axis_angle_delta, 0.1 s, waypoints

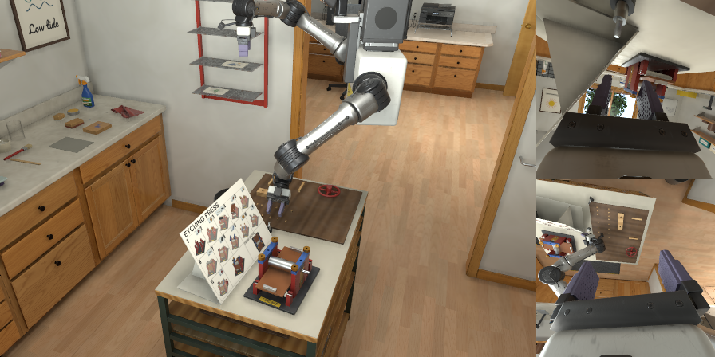R 544 -87 699, 0 0 -100, 0 -100 0, 94. L 393 265 115, 21 76 -61, -97 23 -5, 41. Base. Camera 345 1841 1195, 4 -86 -50, -100 -5 1

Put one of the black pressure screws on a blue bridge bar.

right position: 0.0 0.0 -0.1
left position: 1.8 -1.2 -2.5; rotation: 0.53 0.31 -0.79 5.7
base: 0.0 0.0 0.0
